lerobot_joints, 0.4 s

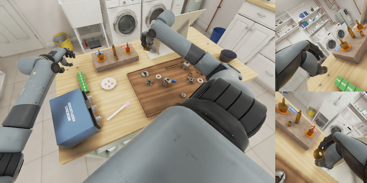R joints 2 62 6 104 52 -68 22, 557 -508 145, 1 1 -100, 98 -17 1, 34, tips 16 20 123, 26 71 125, 6 70 124, -14 43 56. L joints 52 16 -41 70 47 -34 -1, 745 -79 148, 33 -33 -89, -62 63 -47, 32, tips 17 -23 124, 26 -71 125, 6 -71 124, -15 -71 121. Torso joints 727. Base. Head -40 57. Camera 104 -46 589, 42 -36 -83, -65 -76 0
{"right_j1.pos": 1.8, "right_j2.pos": 62.5, "right_j3.pos": 5.9, "right_j4.pos": 103.7, "right_j5.pos": 51.7, "right_j6.pos": -67.6, "right_j7.pos": 21.6, "right_grip.pos": 35, "right_thumb_x.pos": 16.3, "right_thumb_y.pos": 20.5, "right_thumb_z.pos": 123.4, "right_index_x.pos": 25.8, "right_index_y.pos": 71.4, "right_index_z.pos": 124.6, "right_middle_x.pos": 5.6, "right_middle_y.pos": 70.3, "right_middle_z.pos": 124.3, "right_ring_x.pos": -13.5, "right_ring_y.pos": 42.6, "right_ring_z.pos": 56.0, "left_j1.pos": 52.4, "left_j2.pos": 16.1, "left_j3.pos": -40.9, "left_j4.pos": 69.7, "left_j5.pos": 46.6, "left_j6.pos": -34.3, "left_j7.pos": -1.0, "left_grip.pos": 33, "left_thumb_x.pos": 17.1, "left_thumb_y.pos": -22.7, "left_thumb_z.pos": 123.8, "left_index_x.pos": 25.7, "left_index_y.pos": -70.8, "left_index_z.pos": 124.7, "left_middle_x.pos": 5.6, "left_middle_y.pos": -70.7, "left_middle_z.pos": 124.4, "left_ring_x.pos": -14.7, "left_ring_y.pos": -71.1, "left_ring_z.pos": 121.1, "t1.pos": 726.7, "forward.pos": 0.0, "left.pos": 0.0, "turn_left.pos": 0.0, "pan.pos": -40.3, "tilt.pos": 56.6}

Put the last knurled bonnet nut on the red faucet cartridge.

{"right_j1.pos": 27.2, "right_j2.pos": 59.5, "right_j3.pos": -9.4, "right_j4.pos": 84.3, "right_j5.pos": 60.1, "right_j6.pos": -66.8, "right_j7.pos": 3.3, "right_grip.pos": 20, "right_thumb_x.pos": 18.2, "right_thumb_y.pos": 38.4, "right_thumb_z.pos": 119.4, "right_index_x.pos": 24.8, "right_index_y.pos": 62.1, "right_index_z.pos": 122.3, "right_middle_x.pos": 5.6, "right_middle_y.pos": 63.1, "right_middle_z.pos": 122.1, "right_ring_x.pos": -13.4, "right_ring_y.pos": 42.4, "right_ring_z.pos": 56.4, "left_j1.pos": 52.4, "left_j2.pos": 16.2, "left_j3.pos": -40.8, "left_j4.pos": 69.8, "left_j5.pos": 46.8, "left_j6.pos": -34.4, "left_j7.pos": -1.1, "left_grip.pos": 33, "left_thumb_x.pos": 17.2, "left_thumb_y.pos": -22.4, "left_thumb_z.pos": 123.9, "left_index_x.pos": 25.5, "left_index_y.pos": -70.9, "left_index_z.pos": 124.7, "left_middle_x.pos": 5.6, "left_middle_y.pos": -70.1, "left_middle_z.pos": 124.6, "left_ring_x.pos": -15.1, "left_ring_y.pos": -71.0, "left_ring_z.pos": 121.2, "t1.pos": 726.7, "forward.pos": 0.0, "left.pos": 0.0, "turn_left.pos": 0.0, "pan.pos": -40.3, "tilt.pos": 56.5}
